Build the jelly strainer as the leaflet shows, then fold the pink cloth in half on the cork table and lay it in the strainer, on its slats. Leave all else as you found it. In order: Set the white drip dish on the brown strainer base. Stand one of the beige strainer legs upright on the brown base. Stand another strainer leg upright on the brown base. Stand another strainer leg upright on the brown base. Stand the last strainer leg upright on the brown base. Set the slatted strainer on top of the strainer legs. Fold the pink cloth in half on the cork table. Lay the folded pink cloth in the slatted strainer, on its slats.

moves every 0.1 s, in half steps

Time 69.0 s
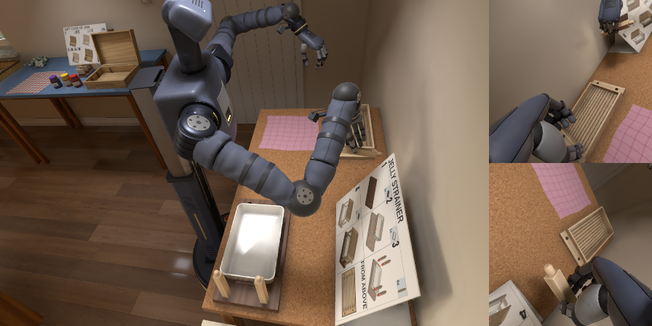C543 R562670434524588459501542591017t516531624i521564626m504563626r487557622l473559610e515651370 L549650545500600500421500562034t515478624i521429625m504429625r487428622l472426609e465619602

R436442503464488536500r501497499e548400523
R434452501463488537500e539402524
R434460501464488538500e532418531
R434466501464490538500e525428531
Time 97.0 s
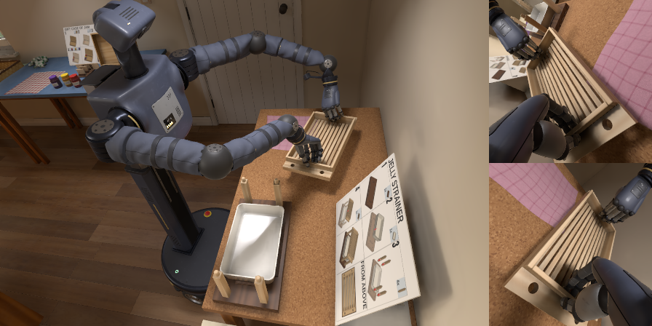C543 R530701452515593467553521582004t516537624i522555626m505556626r488554622l472551609e461630390 L567701519536593505542480589004t516463624i522444626m504444625r487444622l472447610e494625562

R491470486 L487470488
R483448473500498500500 L481448476500498500500
R474430461t502521492r500496498 L469430465500496500500
R468420446500496500500 L457418454500496500500
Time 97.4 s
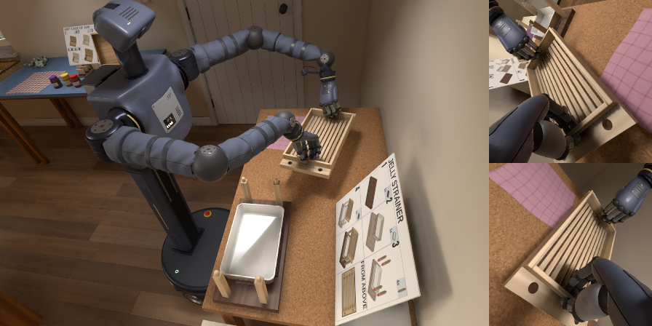C543 R527691447515593467551521583004t516537625i522555626m505555626r488554622l472551609e458624383 L563691514536593505541480589004t516463624i522444626m504444625r487444622l472447610e491620566

R457420436500496500500e461448429 L447418444500496500500e485454521
R455426427500494500500 L441426434502494501500t500483494i498512495r501503499
R452434420499494502500 L436434428502492501500
R450444416500494503500 L434442424500492500500
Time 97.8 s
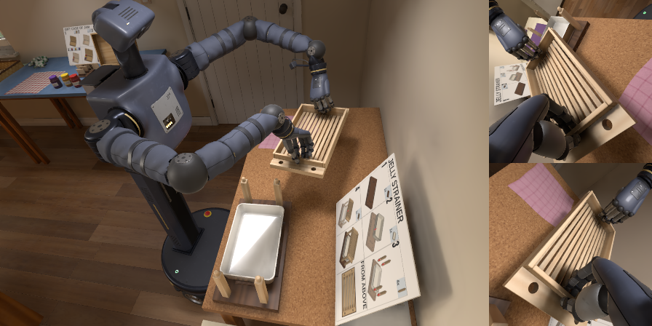C543 R518675432517593468548520586004t516537625i522555626m505555626r487554622l472551609e448615366 L551675500536593507537479591004t516463624i521444625m504444625r488445622l472447610e489611569

R448448415500494503500 L433446423499492502500e500468493
R446452411499494502500 L429452421499494502500e506462482
R445454410499494502500 L429454418500494500500
R445460410499494502500e420486443 L427458417502492501500
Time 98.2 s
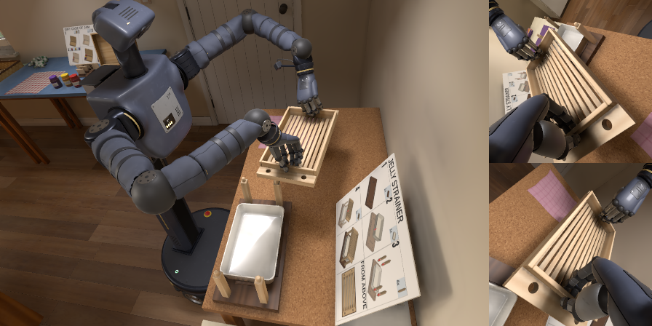C543 R507664413519593469543520588004t516537624i522555626m504555626r487554622l472551609e433611351 L537664483535593508533479592004t515463624i520444625m504444625r488445622l472447610e490604566

R446462408499494502500e418488449 L427462417500492503500
R444466407500494503500e413494453 L427468417499492502500
R444470407500494503500 L426470415500492500500
R444476407499494502500 L424474414500492500500e515456436
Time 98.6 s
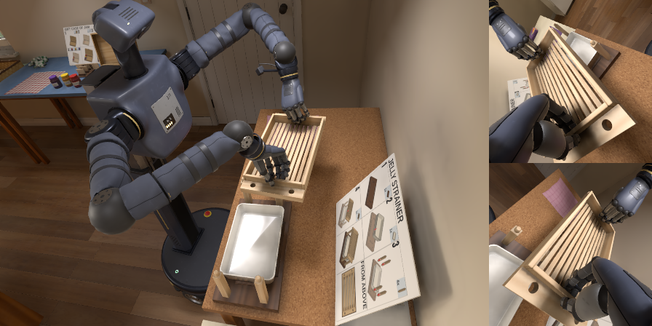C543 R495657393520594471538520590004t516537624i522555626m504556626r487554622l472551609e414610340 L521657464534593511527480594004t515463624i520444625m504444625r488444622l472447610e493596556

R444478404499494502500 L425478413500492500500e512450427
R444484404499494502500 L422484413502492501500e511454418
R444488404499494502500 L422488413502492501500e508458412
R444494404499492502500 L424494411499492502500e503462405
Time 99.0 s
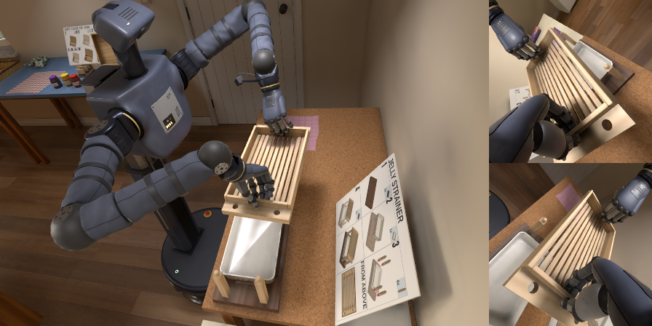C543 R484653372521594472533521592004t516537624i522555626m504556626r487554622l472551609e396612335 L505653445533593513522479595004t515463624i520444625m504444625r488444622l472447610e496586539

R443504406499492502500 L422504413499492502500e498466399
R445520410499494502500 L426520418500492500500e494476396
R450534416499496502500 L433536423500494500500e492488397
R459552430499496502500t502520492i498487495m500495497r501496498 L443554436500494500500
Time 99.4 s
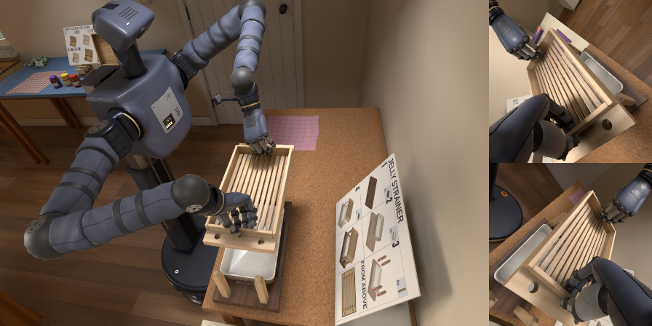C543 R472657353522594473528521594004t516537624i522555626m504556626r487554622l472551609e381616333 L490657426532594514517479596004t515463624i520444625m504444625r488444622l472447610e495581517

R470562446 L457562451
R482562467499498502500 L474562471499498502500
R490554483 L485556487499498502500
R496536495 L494540498
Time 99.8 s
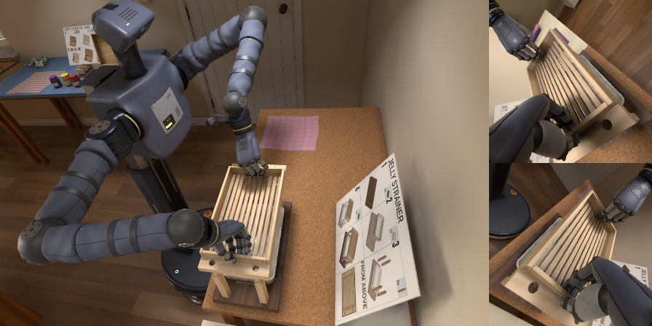C543 R467670344522594473526521594004t516537624i522555626m504556625r488554621l472551609e376619333 L483670418532594515515480597004t515463624i520444625m504444625r488444622l472447610e495585504

R498520499 L499524502
L499512502
R500502500
L500502503
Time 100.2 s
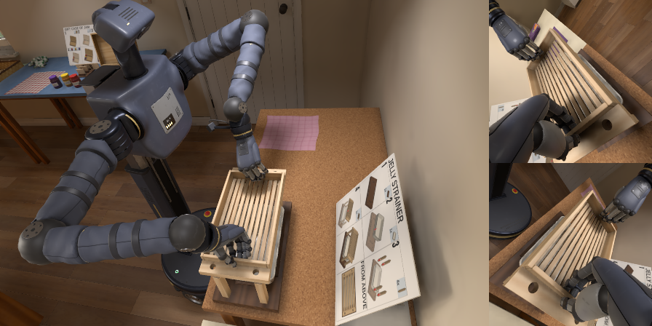C543 R467673344522594473526521594004t516537624i522555626m504556625r488554621l472551609e375620333 L483673418532594514515480597004t515463624i520444625m504444625r488444622l472447610e496587503

hold
hold
R502502501 L500504503t502483493r500502499
R503506502 L502510504502498501500
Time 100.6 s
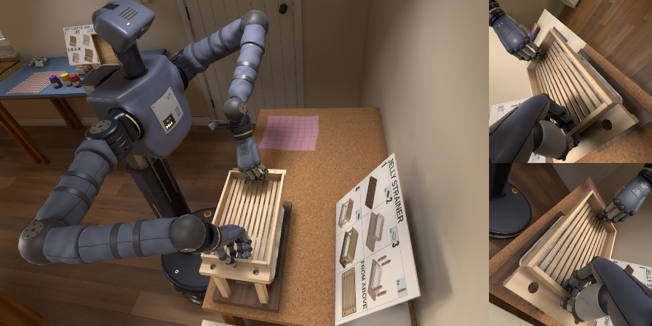C543 R467674344522594473526521594004t516537624i522555626m504556625r488554621l472551609e375620333 L483674418532594514515480597004t515463624i520444625m504444625r488444622l472447610e496587503

R503510502499500502500 L502514504
R502514501 L500516503e509518502
R502516501 L499518504e512526501
R502516501r501497499 L500520503e512526504
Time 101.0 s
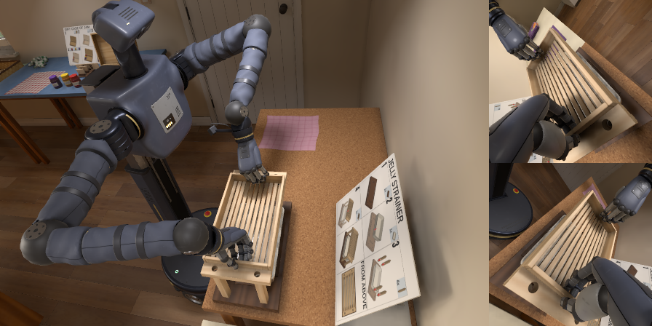C543 R467677344522594473525521594004t516537624i522555626m504556625r488554621l472551609e376620333 L483677419531594515515480597004t515463624i520444625m504444625r488444622l472447610e497591503

R502516501 L500520503
R500516500 L500518503
R500512500 L500514503
R502508501 L500510503
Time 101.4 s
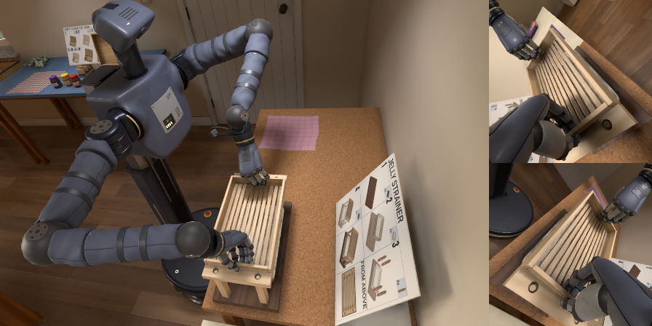C543 R467680344522594473525521594004t516537624i522555626m504556625r488555621l472551609e376621333 L483680419531594515515480597004t515463624i520444625m504444625r488444622l472447610e499594502

L500506503
hold
R501502498
R501502498
Rt501516495i498490496m500496499r500498499 Lt501487495i500509496m500504498r500501500
Rt500505499i499497499m500499500r500499500 Lt500496499i500503499m500501500
Rt500499500i500501500m500501500r500501500l500501500 Lt500501500i500499500m500499500r500499500l500499500
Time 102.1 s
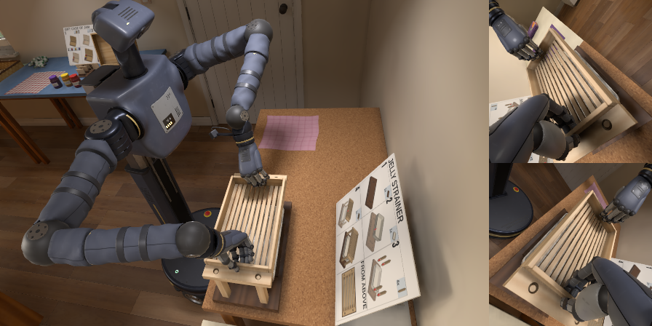C543 R467681344522594473525521594005t516536625i521555626m504556626r488555622l472551609e377621333 L483681419531594514515480597005t515463624i521444625m504443626r488444622l472447610e499595502

Rt500498500i501502500m500502500r500502500l500503500 Lt500502500i500498500m500498500r500498500l500497500
Rt500497500i501503500m500503500r500504500l500504500 Lt500503500i500497500m500497500r500496500l500496500
Rt500496500i500504500m500504500r500505500l500505500 Lt500504500i500496500m500496500r500496500l500495500
Rt500493499i500511499m500509499r500509500l500514500 Lt500507500i500492500m500492500r500492500l500490500
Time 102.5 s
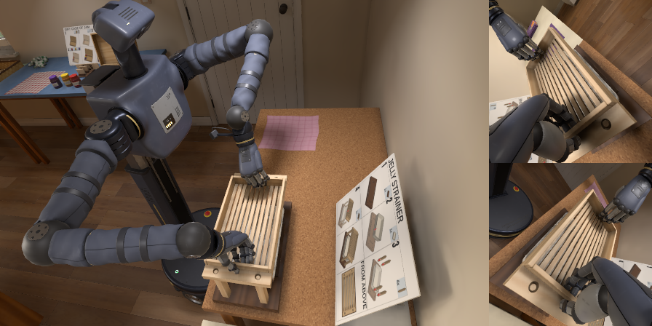C543 R468681344522594473526522594013t516532625i522560626m504560625r488560622l472556609e377621333 L484681419531594515514480597013t515467624i520439626m504439626r488439622l472442610e499595502

Ri499508499m500507499 Lm500494500
Rm500504500 Li500496500l500493500
Ri499500500l500504500 Ll500495500
Rt499500500
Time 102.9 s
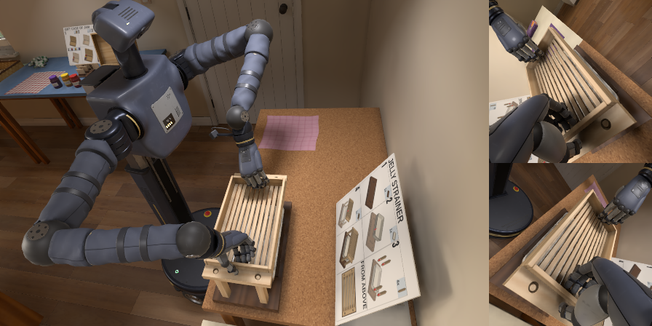C543 R468681344522594473526522594024t516527624i521566625m504566625r488566622l472568609e377621333 L484681419531594515514480597023t515472624i521434626m504434626r487434622l472433610e499595502

hold
hold
R500488500 L500490500
R500476500 L500478500
R499462502 L499462502
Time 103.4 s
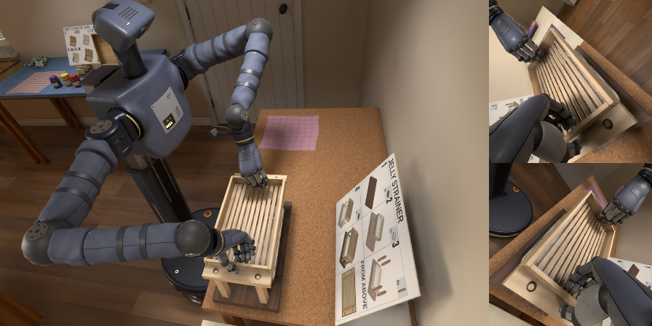C543 R468678344522594473526521594023t515528624i521566625m504566625r488566622l472568609e376620333 L484679419531594515514480597023t515472624i521434626m504434626r487434622l472432610e498594503

R499454502 L499454502
R500460500 L500458500
R500472500 L500470500
R500486500 L500486500
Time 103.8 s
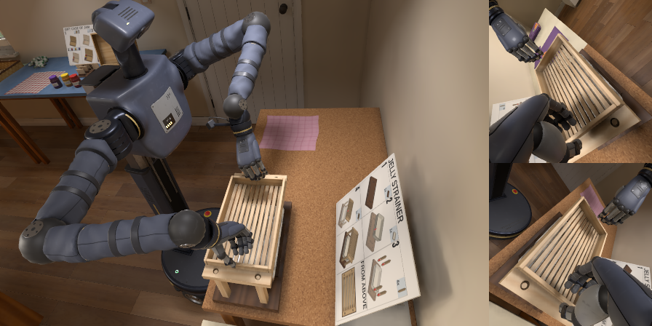C543 R467670344522594473526522594023t515528624i521566625m504566625r488566622l472568609e376619333 L483670419531594515514480597023t515472624i521434626m504434626r487434622l472432610e497589505

L500496500
hold
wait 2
Lt500505501i501494501m500498500r500501499
Lt499516503i502482503m500488502r501511493l502505498
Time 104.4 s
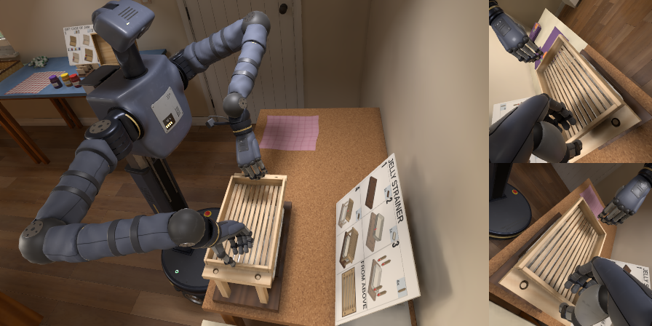C543 R468670344522594473526522594023t515528624i521566625m504566625r488566622l472568609e376619333 L483670419531594515514480597028t515475624i521430626m504433626r488435621l472432610e497589505

Lt500530501i502471501m501474502r502523476l505520488
Lt500532499i502471498m502466500r502525455l507530468
Lt501525497i501479496m502472498r502514457l505522459
Li501489497r501502475l501507466
